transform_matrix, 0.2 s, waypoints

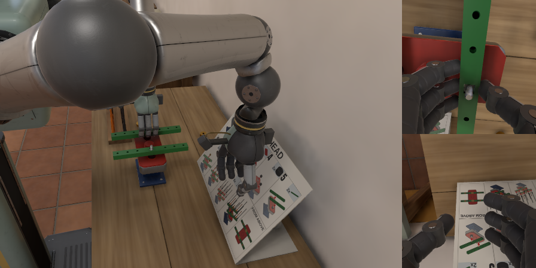R 505 -357 288, -1 1 -100, 0 100 1, 34, tips 0 -26 145, 23 25 147, 0 26 147, -23 25 147. L 370 61 149, -2 -2 -100, 0 100 -2, 16, tips 0 18 144, 23 -16 146, 0 -16 146, -23 -16 146. Base. Camera 259 -762 746, 28 76 -59, 95 -30 8
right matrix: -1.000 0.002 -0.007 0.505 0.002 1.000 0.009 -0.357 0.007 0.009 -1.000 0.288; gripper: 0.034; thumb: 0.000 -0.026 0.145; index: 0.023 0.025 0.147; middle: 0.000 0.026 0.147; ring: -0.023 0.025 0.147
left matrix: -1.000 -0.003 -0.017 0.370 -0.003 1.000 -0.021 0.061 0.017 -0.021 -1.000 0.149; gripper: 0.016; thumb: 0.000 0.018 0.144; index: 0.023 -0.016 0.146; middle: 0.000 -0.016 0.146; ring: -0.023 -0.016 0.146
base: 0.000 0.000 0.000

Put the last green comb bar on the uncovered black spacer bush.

right matrix: -1.000 0.002 -0.006 0.505 0.002 1.000 0.008 -0.357 0.006 0.008 -1.000 0.287; index: 0.023 0.026 0.147; ring: -0.023 0.024 0.147
left matrix: -1.000 -0.003 -0.018 0.370 -0.003 1.000 -0.021 0.061 0.018 -0.021 -1.000 0.148; gripper: 0.001; thumb: 0.000 0.005 0.139; index: 0.023 -0.008 0.143; middle: 0.000 -0.008 0.143; ring: -0.023 -0.008 0.143
